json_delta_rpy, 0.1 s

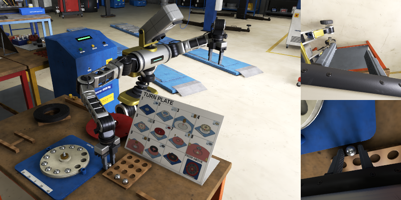R 367 -610 21, 0 0 -100, -11 99 0, 34. L 390 201 317, 0 0 -100, 97 -25 0, 70. Base. Camera 1100 -1151 793, -60 66 -45, 74 68 1

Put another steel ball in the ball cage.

{"right": {"position": {"x": 0.2, "y": 0.1, "z": -0.4}, "grip": 0.18}}
